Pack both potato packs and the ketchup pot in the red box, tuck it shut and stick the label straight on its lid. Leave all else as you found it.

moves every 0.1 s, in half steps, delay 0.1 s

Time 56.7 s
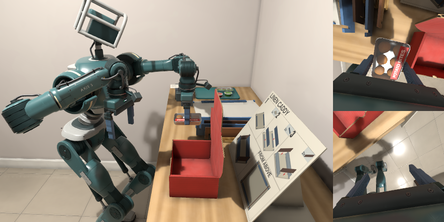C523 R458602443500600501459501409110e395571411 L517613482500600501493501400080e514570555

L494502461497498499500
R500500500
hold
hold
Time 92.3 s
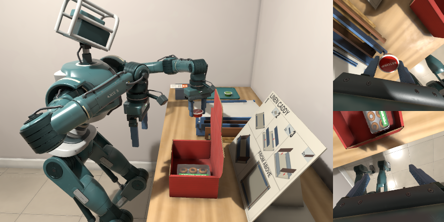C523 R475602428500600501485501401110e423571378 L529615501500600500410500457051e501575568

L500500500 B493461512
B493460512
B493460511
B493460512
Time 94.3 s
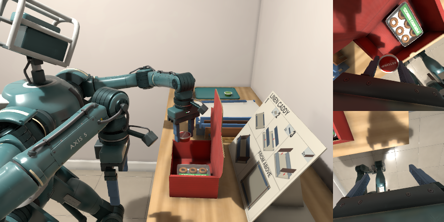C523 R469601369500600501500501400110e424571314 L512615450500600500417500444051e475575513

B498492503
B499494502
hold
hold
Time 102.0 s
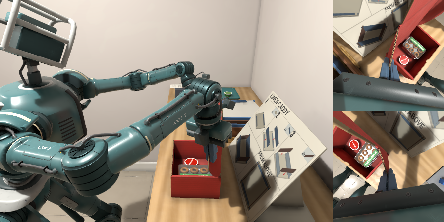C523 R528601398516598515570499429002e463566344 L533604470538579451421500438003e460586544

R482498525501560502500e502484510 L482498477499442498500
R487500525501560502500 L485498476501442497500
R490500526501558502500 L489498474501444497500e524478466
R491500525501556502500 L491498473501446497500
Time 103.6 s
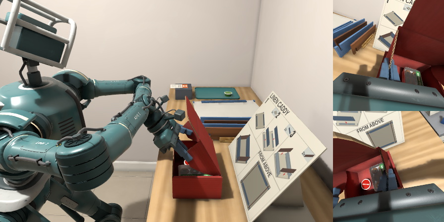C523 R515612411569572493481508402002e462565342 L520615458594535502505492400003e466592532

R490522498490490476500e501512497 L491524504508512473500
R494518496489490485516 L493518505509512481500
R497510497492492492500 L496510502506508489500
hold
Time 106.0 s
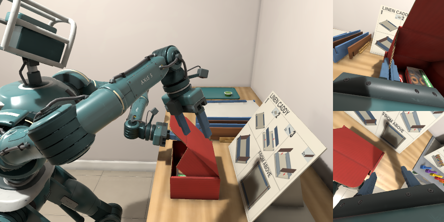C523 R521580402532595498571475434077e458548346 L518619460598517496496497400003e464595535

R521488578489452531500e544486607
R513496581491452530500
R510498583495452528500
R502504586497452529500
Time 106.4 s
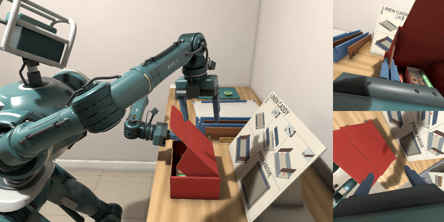C523 R524579419510600500594491466084e467547370 L518619460598517496496497400003e464595535

R496506587499454529500
R491510580502464521500
R489512570503478512500
R493508540
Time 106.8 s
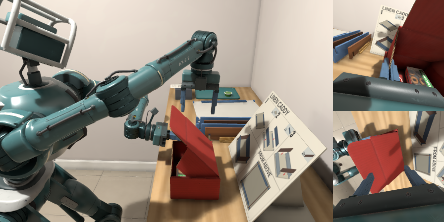C523 R522580436493600501599507492084e469551394 L518619460598517496496497400003e464595535

R497502514501498502500
R502500499500500500500
hold
R499502498
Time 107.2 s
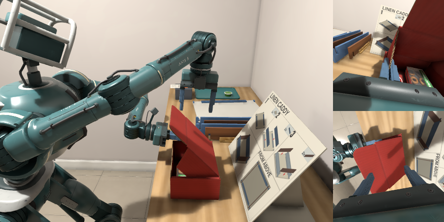C523 R522581438492600501599508493084e469551396 L518619460598518496496497400003e464595535

R488510498498498501500
R480520498499498503500
R478522499e504500463
R481518497
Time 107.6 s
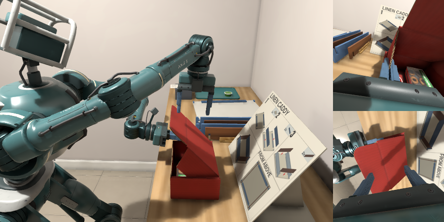C523 R518584438491600500599509494084e470552390 L518619460598518496496497400003e464595535

R474524500
R468536503
R470548502
R477554501
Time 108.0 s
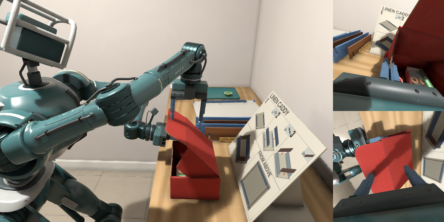C523 R513591438492600500599508494084e471554382 L518619460599517496496497400003e464596535

R489554500500498500500
R500550500
R508548499
R514544498499500498497e506516499
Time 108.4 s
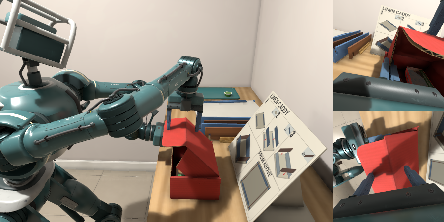C523 R512601438491600500599509494084e473559379 L518619460599517496496497400003e464596535

R517534499500500485500e501502487
R516522497498500470485
R514514498498500464500
R514512498498500466490
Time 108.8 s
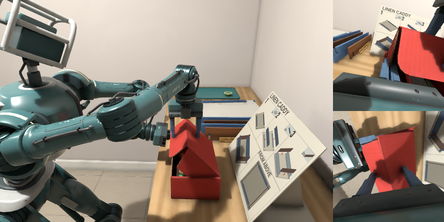C523 R514606438508600499600492494069e472558374 L518619460598517496496497400003e464595535

R514510498497498468490
R514508498497500473500
R508506499499500483500
R506502499
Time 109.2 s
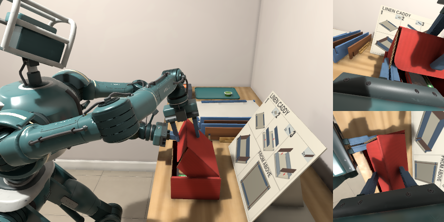C523 R516607438526597499596474495059e471557371 L518619460598517496496497400003e464595535

hold
R504502500500500500491 L500500500500500500515
hold
hold
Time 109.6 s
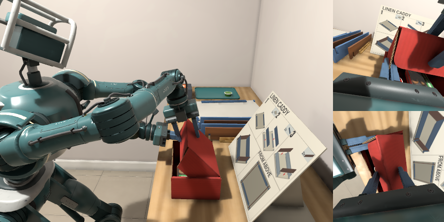C523 R517607437526596499596473495052e471557370 L518619460598518497497497400010e464595535

hold
L494498496
L469492498
R499504503499500498500 L441486504499500498513
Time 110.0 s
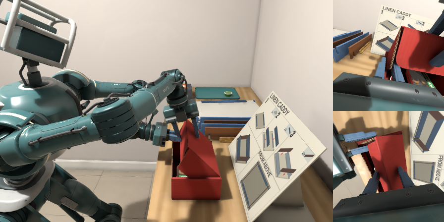C523 R517607437526596499596474495052e471557370 L515619460598518496496497400017e464596536

R496510502499500492500 L436482529e486494528
R492518501499500483500 L454478555500500500500
R489526500499500477500e494492485 L480478570
R490530498497502473500 L501486569
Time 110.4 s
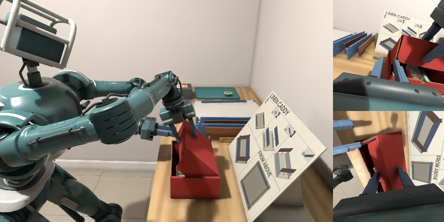C523 R515609438537593498593463495051e470556369 L505615469598517496496497400030e458593545

R490530498498502470500 L507494541
R490530498498500470500 L504498514
R493528499498498475500
R493524499499500483500
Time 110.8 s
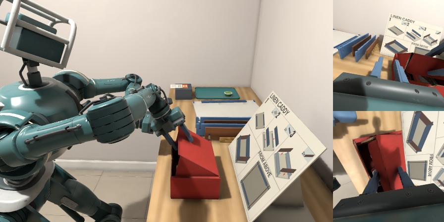C523 R513615438556583497582444496051e470555367 L506614475598517496496497400030e454592551

R490518502500500504500
R487512506501500528506
R485508506501500539500
R486506502500502541509
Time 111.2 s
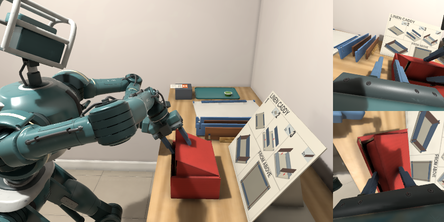C523 R510617439545589498589455495059e470557368 L506614474598517496496497400030e454592551

R483508501500500541500
R485508500501500539506e506512508
R486512502502500530500
R487518501502500519506
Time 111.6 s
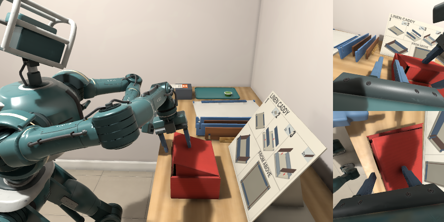C523 R507619439520598499598479495072e472560369 L506614475598517496496497400030e454592551

R487522501502500514500
R494524501500500511500
R496524500499500507500
R498522501
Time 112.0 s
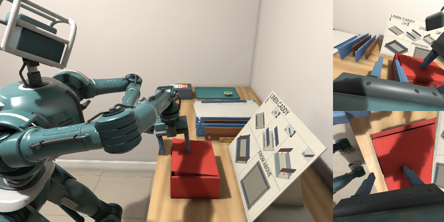C523 R505623439513599499599487495078e473563370 L506614474598517496496497400030e454592551

R500520500
R500516500
R500514500
R500514500
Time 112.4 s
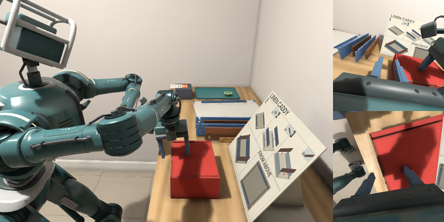C523 R505626439513599499599486494078e473564370 L506614474598517496496497400030e454592551

hold
L503502501
hold
hold
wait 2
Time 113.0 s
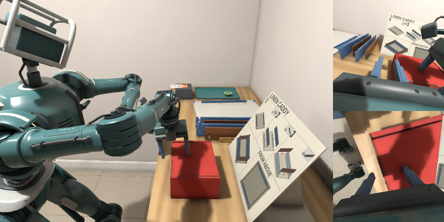C523 R505626439515599499599485494078e473564369 L506614475598517496496497400030e454592551

hold
L504502500
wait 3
R500510500 L500496500
R500496500e501488502 L500484500e502480499
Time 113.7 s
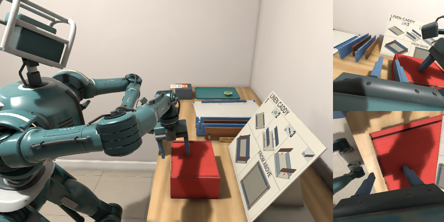C523 R505626439515599499599485494078e473564369 L507614475598517496496497400030e454592551

R500478500e501472502 L503468501e500464500
R500456500e500458500 L500452500e500456500
R498450501e499456498 L500450500e500456500
R500452500e499456498 L500456500e500458500
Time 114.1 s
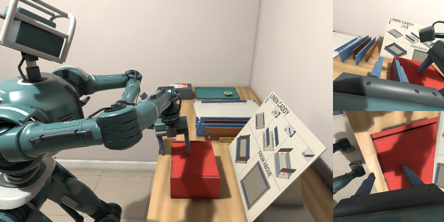C523 R505620439513599499599487495078e473557370 L507606475598517496496497400030e454583551

R502458499e500458500 L500460500e500458500
R500460500e500458500 L500460500e500458500
R500464500e500460500 L500462500e500460500
R500474500e502466499 L500474500e499466498
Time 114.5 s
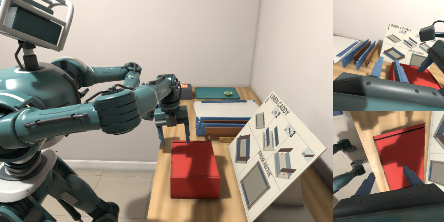C523 R505610439512599499599488494078e473548370 L507597475598517496496497400030e454574551

hold
hold
hold
hold
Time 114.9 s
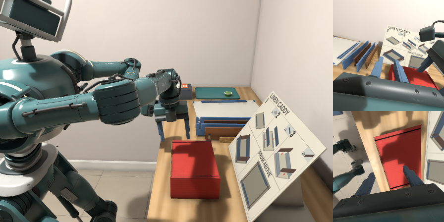C523 R505608439512599499599488495078e473546370 L507595475598517496496497400030e454572551

hold
B500501500
B499504500
B499510501
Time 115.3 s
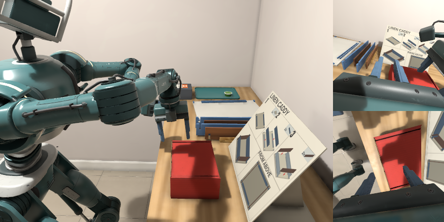C523 R505608439512599499599488495078e473546370 L507595475598517496496497400030e454572551

B498516502
B497522503
B496526503
B495530504
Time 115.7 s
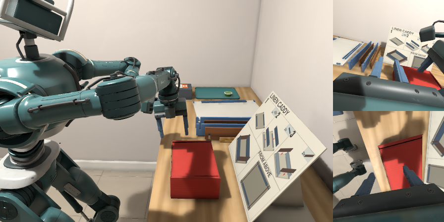C523 R504608449512599499599487495078e472546380 L505595485598517497497497400030e452572560

B495533504
B495535504
B495536504
B495536504
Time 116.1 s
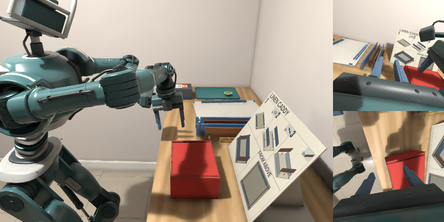C523 R501608465512599499599488496078e471546395 L502595501599517498498497400030e448572576

B495534504
B495531504
B496527503
B496523503
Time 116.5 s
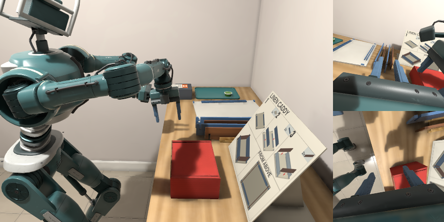C523 R499608480513599499599487498078e469546410 L499595516599517499499497400030e444572590

B497519502
B498513502
B499506501
hold
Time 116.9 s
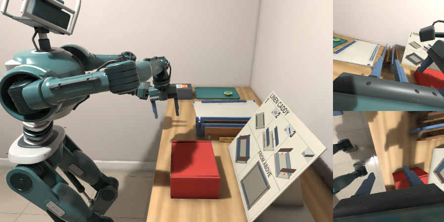C523 R498608487513599499599487498078e468546416 L498595523599517500500497400030e442572596

hold
hold
hold
R517486473501500502460 L501502537504502500500
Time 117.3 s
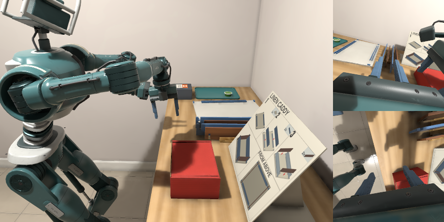C523 R498608486513599499599487498078e468546416 L498595522599517500500497400030e442572596

R534472446499500503460 L500504576512504502518
R548472425500502504460 L498504601523508503500
R554482414501502506460 L497504610534514503500e366464577
R557490406501502508460 L498506612541516504500
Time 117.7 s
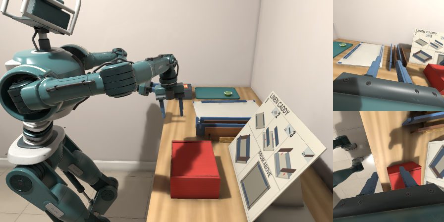C523 R507603472509600499600491497051e466546407 L498595542598519496494513401048e420567612

R560492407501502506460 L498506612543516503500
R560496407499502507460e489504470 L499508614543518503500
R558498407499502507467e493504479 L499508614543518503500
R557500406501502506500e494508481 L498506612542518502500
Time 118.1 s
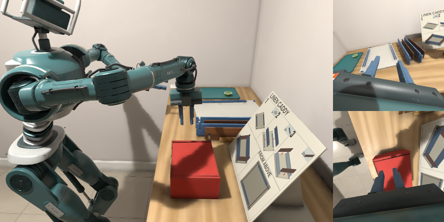C523 R519602452504600500600496496015e464547399 L497597566597523490481543412048e391564620

R556504408501502506500 L499506609544520501500
R549512422 L500508611544520501500
R537516445499502503500 L498508612543520499500
R520512470 L498508612542522497500
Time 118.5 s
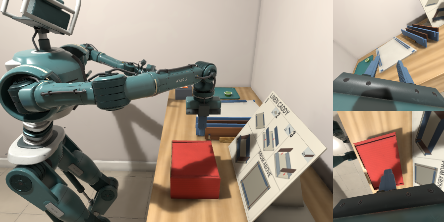C523 R529604435500600501600500495000e464550398 L497598590595526484470569434048e376563619

L498506612540522498500
L498506612540520498500
L497506610542522497500
L500508611542522497500
